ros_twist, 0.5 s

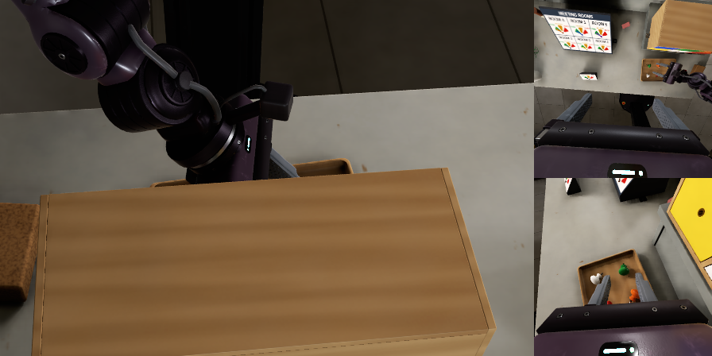R 521 41 63, 12 63 -77, 98 -18 0, 44. L 499 246 483, 0 0 -100, 0 -100 0, 110. Camera 1000 -68 754, -60 10 -79, 11 99 4

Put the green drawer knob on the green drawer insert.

right_twist: {linear: {x: 0.016, y: 0.050, z: -0.065}, angular: {x: 0.00, y: 0.00, z: 0.00}}
right_gripper: {position: 0.044}
left_twist: {linear: {x: 0.000, y: 0.000, z: 0.000}, angular: {x: 0.00, y: 0.00, z: 0.00}}
left_gripper: {position: 0.110}
